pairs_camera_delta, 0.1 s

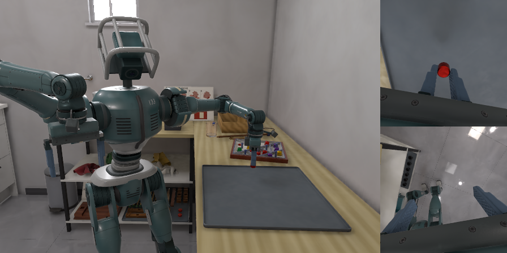R -293 104 714, -1 96 26, -82 14 -55, 110. L 288 161 1244, -1 97 25, -20 25 -95, 24. Base. Camera 583, 1 -96 -26

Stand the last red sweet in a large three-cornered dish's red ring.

R: rotation rx=+0.0 ry=+0.0 rz=+0.1 | L: position x=+21 y=-13 z=+50 rotation rx=+0.3 ry=+0.0 rz=+0.0 grip=-1 | base forward=+0 left=+0 turn_left=+0.0
